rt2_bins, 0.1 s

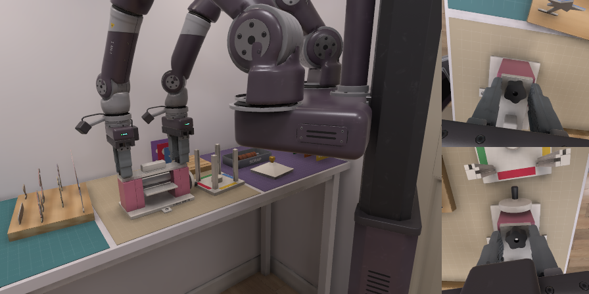R 403 28 124, 0 1 -100, -96 27 0, 38. L 471 181 125, 1 0 -100, 90 -44 1, 38. Base. Camera -137 676 388, 50 -82 -27, -86 -51 -3

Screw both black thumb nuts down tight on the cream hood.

0 128 128 128 128 128 173 152 128 128 128 128 128 173 153 128 128 128
